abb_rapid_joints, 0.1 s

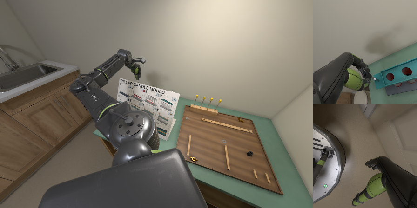R joints 20 28 -109 31 106 -22 22, 122 -332 438, -71 23 -67, 61 -28 -74, 96, tips 15 -12 123, 21 106 124, 4 106 125, -13 107 122, -28 104 102. L joints 98 124 -85 75 74 -60 13, 123 822 1045, 3 5 -100, -49 -87 -6, 13, tips 15 -30 124, 24 -57 125, 6 -59 125, -10 -43 56, -22 -41 51. Torso joints 450. Base. Head 73 42. Camera 43 82 1426, 22 71 -67, 96 -29 0
T_ROB_R: MoveAbsJ [19.8,27.8,-108.8,30.6,105.5,-21.7,22.4], vmax, fine, tool0;
T_ROB_R: g_MoveTo 96.0;
T_ROB_R: Set_thumb [15.0,-12.1,123.1];
T_ROB_R: Set_index [21.1,105.7,124.2];
T_ROB_R: Set_middle [4.0,106.4,125.3];
T_ROB_R: Set_ring [-12.5,106.7,121.6];
T_ROB_R: Set_little [-28.1,104.4,102.2];
T_ROB_L: MoveAbsJ [98.0,123.8,-85.2,75.2,73.9,-60.3,13.0], vmax, fine, tool0;
T_ROB_L: g_MoveTo 12.8;
T_ROB_L: Set_thumb [15.0,-30.2,124.5];
T_ROB_L: Set_index [24.1,-57.3,125.4];
T_ROB_L: Set_middle [6.0,-58.7,125.4];
T_ROB_L: Set_ring [-10.1,-42.6,55.8];
T_ROB_L: Set_little [-22.1,-41.4,51.1];
Set_torso [449.7];
Set_base [0.0,0.0,0.0];
Set_head [72.9,41.8];

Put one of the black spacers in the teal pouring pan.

T_ROB_R: Set_thumb [14.9,-12.0,123.1];
T_ROB_R: Set_index [21.1,105.6,124.3];
T_ROB_R: Set_ring [-12.6,106.7,121.6];
T_ROB_L: MoveAbsJ [97.7,123.4,-85.4,74.9,73.9,-60.6,13.1], vmax, fine, tool0;
T_ROB_L: g_MoveTo 0.0;
T_ROB_L: Set_thumb [15.7,-37.7,122.8];
T_ROB_L: Set_index [23.3,-53.6,124.3];
T_ROB_L: Set_middle [5.9,-54.8,123.9];
T_ROB_L: Set_ring [-10.2,-42.9,55.6];
T_ROB_L: Set_little [-21.7,-41.4,51.0];
Set_base [-0.1,0.0,0.0];
